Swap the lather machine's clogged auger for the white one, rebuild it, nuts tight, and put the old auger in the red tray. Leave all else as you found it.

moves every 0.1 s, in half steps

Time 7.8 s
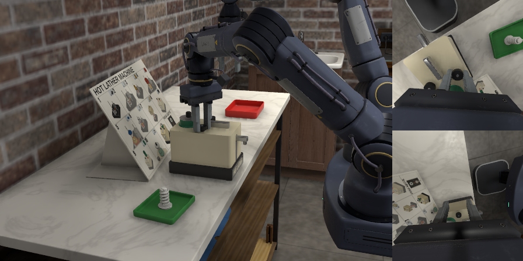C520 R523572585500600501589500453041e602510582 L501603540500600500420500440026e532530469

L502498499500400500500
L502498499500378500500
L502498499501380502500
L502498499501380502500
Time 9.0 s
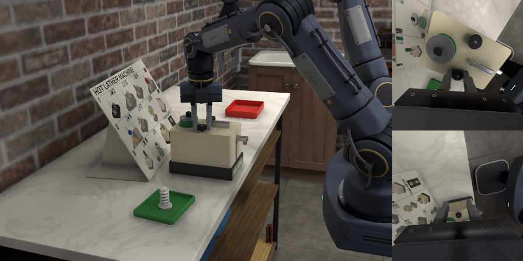C520 R523572586500600501588500453041e602510582 L501603540500600500599500511026e545520479

L504498498500380500500
L504498498500378500500
L504498498500378500500
L504498498500378500500
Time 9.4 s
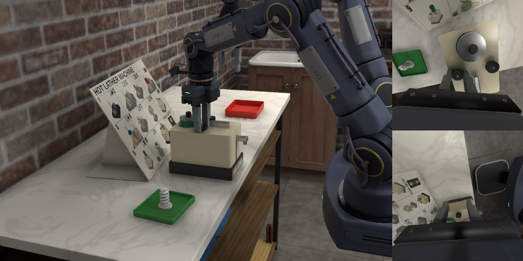C520 R523572586500600501589500453041e602510582 L501603540500600500554500584026e549518484

L504498498500380500500
L504498498500378500500
L504498498500378500500
L504498498500380500500
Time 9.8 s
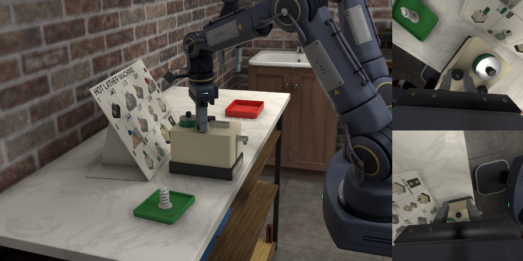C520 R523572585500600501589500453041e602510582 L501603540500600500468500595026e554517489

L504498498500380500500
L504498498501378502500
L504498498501380502500
L504498498500380500500
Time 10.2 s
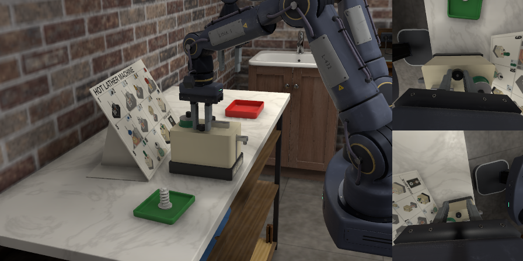C520 R523572586500600501589500453041e602510582 L501603540500600500405500533026e559517494

L504498498500382500500
L504498498500378500500
L504498498500388500510
L504498498500428500509
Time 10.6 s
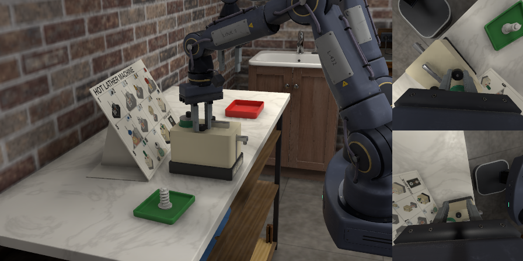C520 R523572586500600501589500453041e602510582 L501603540500600500414500449026e564518501

L504498498500476500500
hold
hold
hold
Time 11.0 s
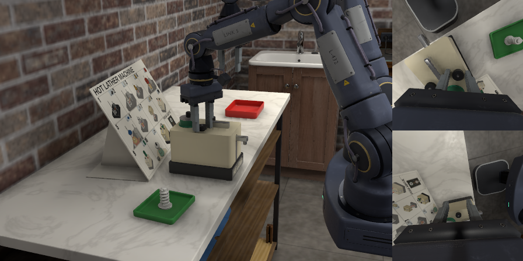C520 R523572586500600501589500453041e602510582 L502603540500600500420500440035e565518501

L499500498500508500500
L500500500500550500500
L502500499500596500500
L501498497500616500500
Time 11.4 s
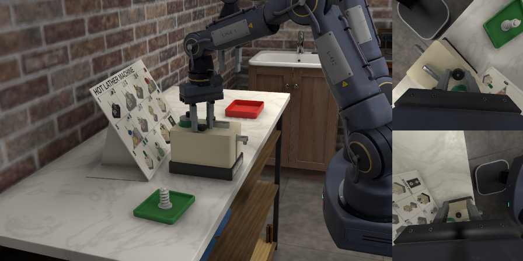C520 R523572586500600501589500453041e602510582 L501603541500600500404500472035e562517499

L501498497500618500500
L501498497500622500500
L504498498500620500500
L502498499500620500500
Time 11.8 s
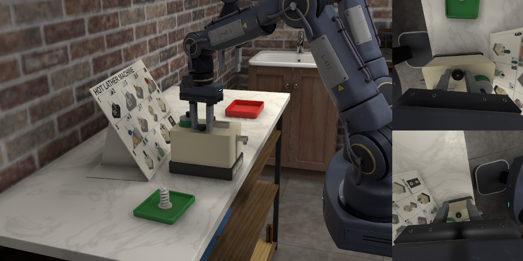C520 R523572586500600501589500453041e602510582 L501603540500600500418500557035e557517492

L502500499500620500500
L501498497500620500500
L501498497500620500500
L502498499500622500500
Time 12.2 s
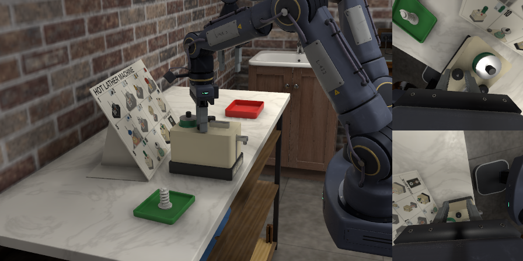C520 R523572585500600501589500453041e602510582 L501603540500600500493500600035e553517487

L502500499500622500500
L502500499500618500500
L501498497500620500500
L501498497500620500500
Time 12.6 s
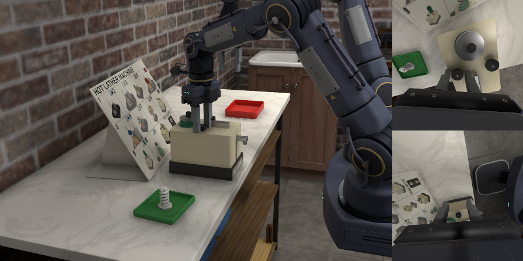C520 R523572585500600501589500453041e602510582 L501603540500600500574500567035e548519482

L502498499500620500500
L504500498498620501500
L502500499498620501500
L502498499500622500500
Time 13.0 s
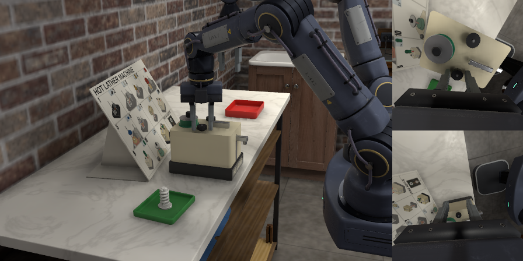C520 R523572585500600501589500453041e602510582 L501603540500600500599500485035e543521478

L502498499500622500500
L504500498500620500500
L502500499500622500500
L502498499500622500500
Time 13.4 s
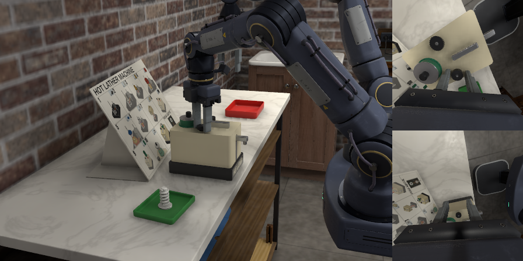C520 R523572585500600501589500453041e602510582 L501603540500600500549500413035e539524474

L502498499500620500500
L502500499500620500500
L502500499500620500500
L502498499500620500500
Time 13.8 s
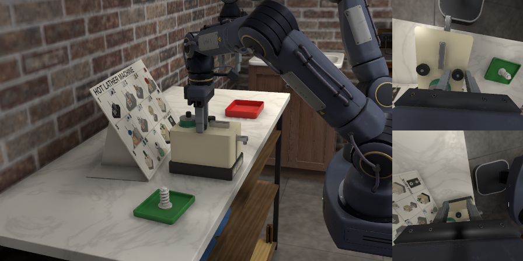C520 R523572585500600501589500453041e602510582 L501603540500600500463500407035e534528471

L502498499500612500486
L502498499500572500500
L502500499500526500500
hold
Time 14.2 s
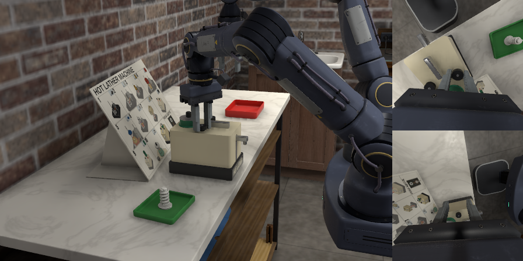C520 R523572585500600501589500453041e602510582 L501603540500600500420500440026e532530470

hold
hold
L502500499501500502493
L502500499501500502504
L502500499500500500500
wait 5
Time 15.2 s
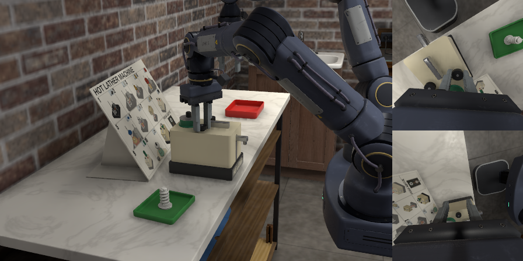C520 R523572585500600501589500453041e602510582 L501603540500600500420500440026e532530469

L502500499500450500500
L502500499500400500500
L502500499500380500500
L502500499500380500500
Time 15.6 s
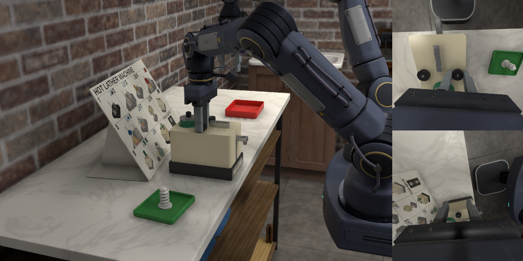C520 R523572585500600501589500453041e602510582 L501603540500600500466500406026e535527471

L502500499500378500500
L502500499500378500500
L502498499501378502500
L504498498501378502500
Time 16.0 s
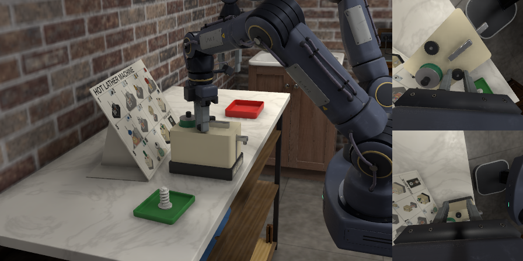C520 R523572585500600501588500453041e602510582 L501603540500600500552500414026e539524475

L504498498500376500500
L504498498500380500500
L504498498500380500500
L504498498500378500500
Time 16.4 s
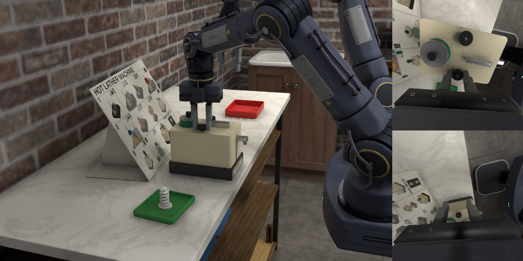C520 R523572586500600501588500453041e602510582 L501603540500600500599500488026e544521478

L504498498500378500500
L504498498500380500500
L504498498500378500500
L504498498500380500500
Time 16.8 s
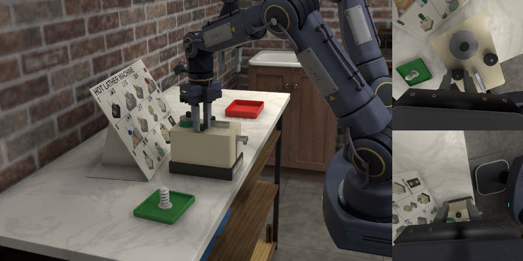C520 R523572586500600501589500453041e602510582 L501603540500600500571500570026e548519483

L504498498500380500500
L504498498500378500500
L504498498500380500500
L504498498500380500500
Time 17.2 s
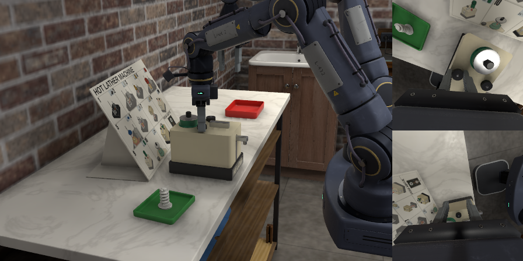C520 R523572586500600501588500453041e602510582 L501603540500600500490500600026e553517487

L504498498500378500500
L504498498500380500500
L504498498500376500500
L504498498500380500500
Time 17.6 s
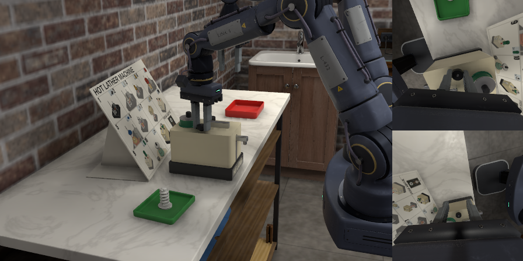C520 R523572586500600501589500453041e602510582 L501603540501600500415500553026e558517493

L504498498500382500500e517502523
L504498498500378500500
L504498498500380500500
L504498498500388500510
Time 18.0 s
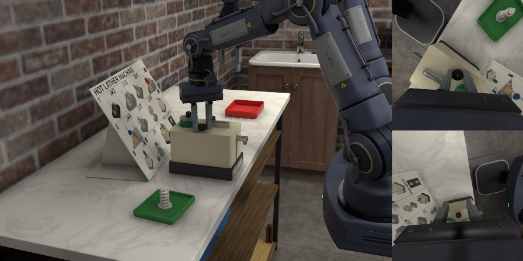C520 R523572586500600501589500453041e602510582 L501603540500600500405500468026e562517498

L504498498500428500509
hold
hold
hold
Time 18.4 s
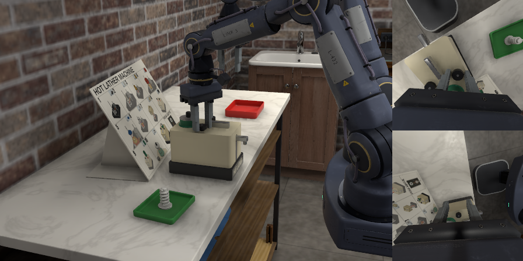C520 R523572586500600501589500453041e602510582 L501602540500600500420500439035e564517500

hold
L499500498500508500500
L499500498500550500500
L502500499500594500500
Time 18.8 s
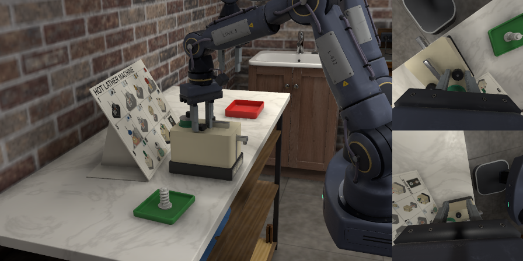C520 R523572586500600501589500453041e602510582 L501603540500600500412500452035e563517499

L502498499500618500500
L501498497500622500500
L501498497500620500500
L502498499500622500500
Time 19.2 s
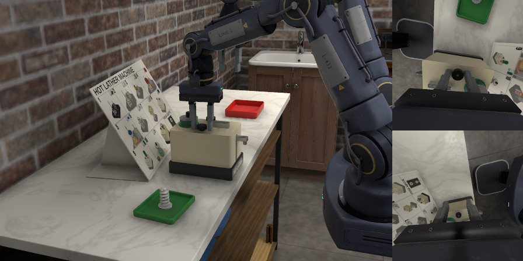C520 R523572586500600501589500453041e602510582 L501603540500600500407500538035e558517493

L504498498500620500500
L504498498500620500500
L502498499500620500500
L502500499500620500500
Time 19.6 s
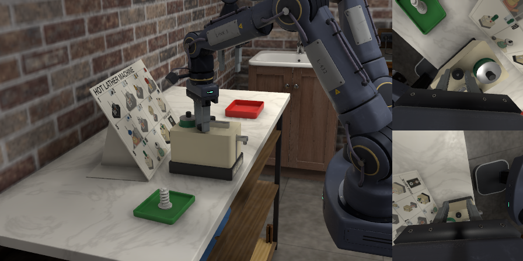C520 R523572585500600501589500453041e602510582 L501602540500600500471500596035e553517488

L501500497500622500500
L501500497500622500500
L502498499500622500500
L502498499500620500500
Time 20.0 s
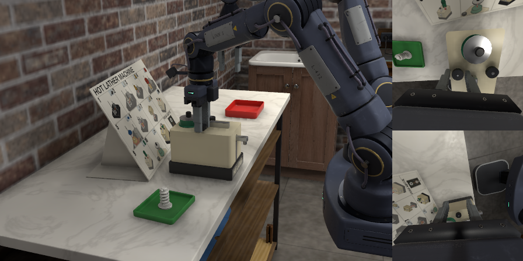C520 R523572585500600501589500453041e602510582 L501603540500600500557500583035e549519483

L502498499500622500500
L502498499500618500500
L502498499500620500500
L502500499500622500500
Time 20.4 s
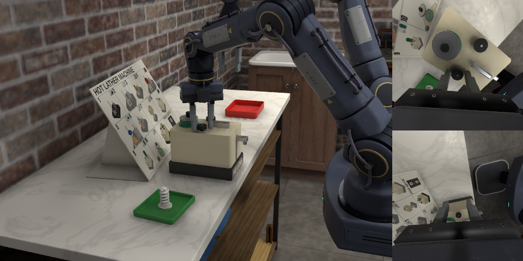C520 R523572585500600501589500453041e602510582 L501602540500600500600500508035e544521478

L502500499500622500500
L502500499500622500500
L502498499500620500500
L502498499500620500500
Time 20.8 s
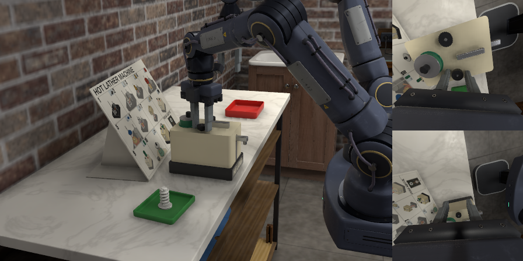C520 R523572585500600501589500453041e602510582 L501603540500600500568500427035e539524475

L504498498500622500500
L502500499501620502500
L502500499501622502500
L502500499500620500500
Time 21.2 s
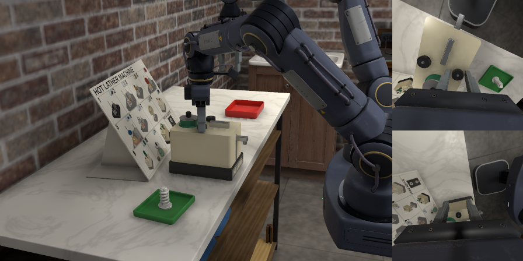C520 R523572585500600501589500453041e602510582 L501603540500600500485500401035e535527471

L502498499500624500500
L502498499500614500486
L503498496500572500500
hold
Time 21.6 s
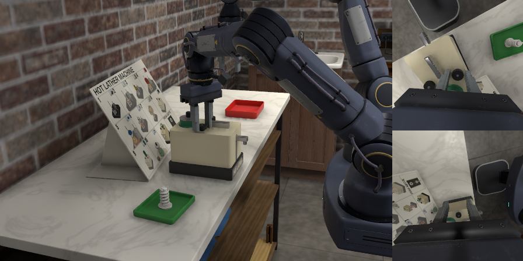C520 R523572585500600501589500453041e602510582 L501602540500600500421500439035e532530469

hold
hold
hold
L502500499500500500493
L502500499500500500504
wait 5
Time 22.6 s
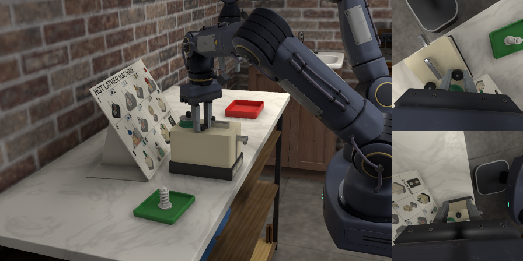C520 R523572585500600501589500453041e602510582 L501602540501600500420501440026e532530469

L502500499500450500500
L502500499500400500500
L502500499500380500500
L502500499500382500500
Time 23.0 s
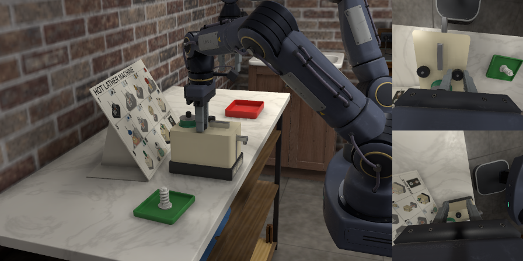C520 R523572585500600501588500453041e602510582 L501602540500600500477500403026e535528471

L502500499500378500500
L502500499500378500500
L501500497500380500500
L501498497500380500500
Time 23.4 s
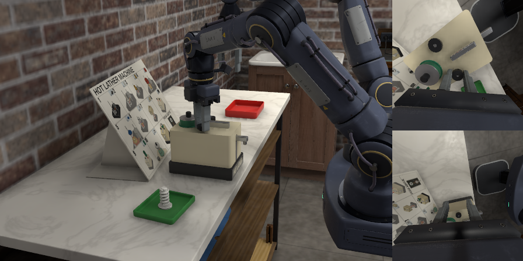C520 R523572586500600501588500453041e602510582 L501602541500600500561500421026e539524474

L501498497500380500500
L501498497500378500500
L503498496500376500500
L503498496500378500500
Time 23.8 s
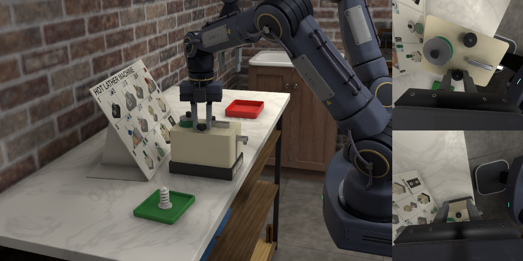C520 R523572586500600501588500453041e602510582 L501602541500600500600500499026e544521478

L503498496500378500500
L503498496500378500500
L504498495500376500500
L504498495500376500500
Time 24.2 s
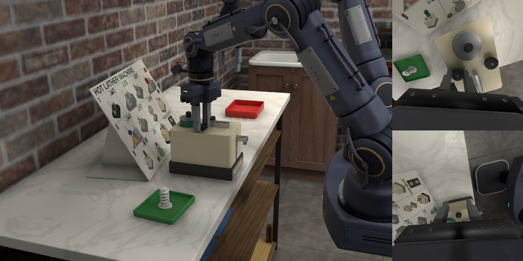C520 R523572586500600501588500453041e602510582 L501602541499600500562500578026e548519482

L505498497499378498500
L505498497501382497500
L505498497502382499500
L505498497500380500500
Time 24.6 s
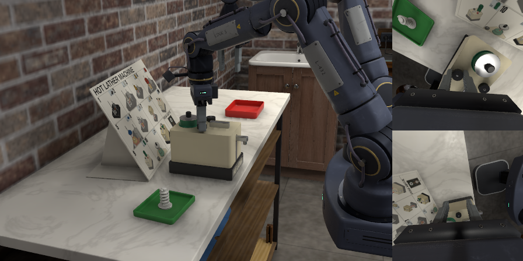C520 R523572586500600501589500453041e602510582 L501602540500600500478500598026e553517487

L505498497500380500500
L506498499500380500500
L504498500500378500500
L504498500500380500500
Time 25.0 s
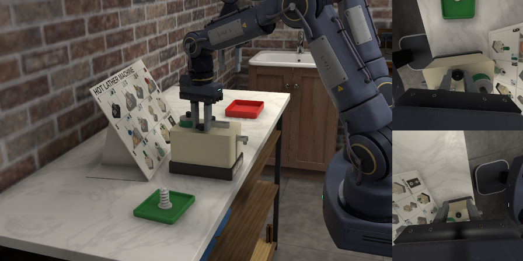C520 R523572585500600501589500453041e602510582 L501602540500600500410500544026e557517492

L504498500500380500500
L504498500502378499500
L504498500501378502500
L503498501500388500510
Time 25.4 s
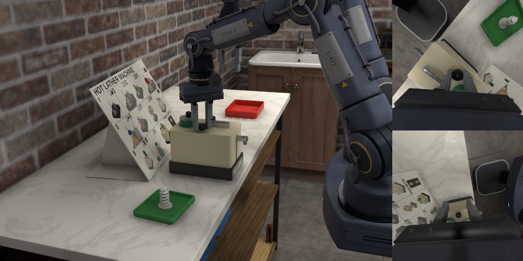C520 R523572585500600501589500453041e602510582 L501602540500600500410500457026e563517498

L502498499500430500509
hold
L502498499501496502500
hold
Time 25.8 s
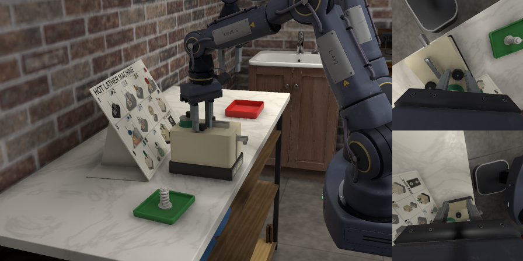C520 R523572586500600501588500453041e602510582 L501602540500600500421500439035e564517501

hold
L502500499500510500500
L502500499500550500500
L501498497500594500500
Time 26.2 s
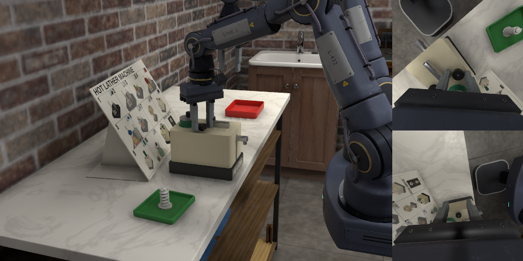C520 R523572586500600501588500453041e602510582 L501602541500600500408500461035e564517500

L501498497500618500500
L501498497500620500500
L502500499500620500500
L502498499500620500500
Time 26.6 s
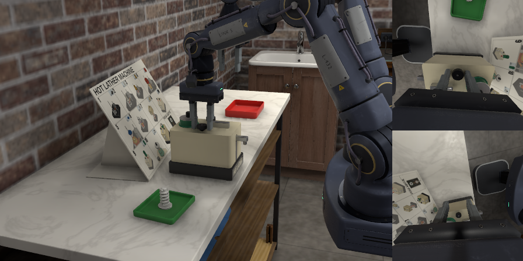C520 R523572586500600501589500453041e602510582 L501602540500600500412500547035e558517493

L502498499500620500500
L501498497500622500500
L503498496500620500500
L504498498498622501500
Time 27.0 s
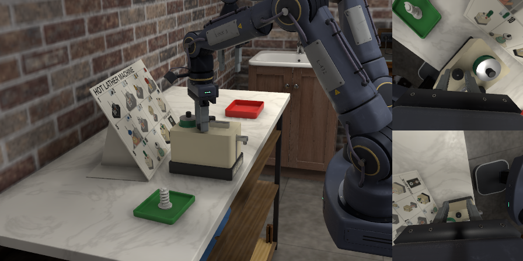C520 R523572585500600501589500453041e602510582 L501602540500600500483500598035e553517487

L502500499498622501500
L502500499500620500500
L502498499500620500500
L502498499500622500500
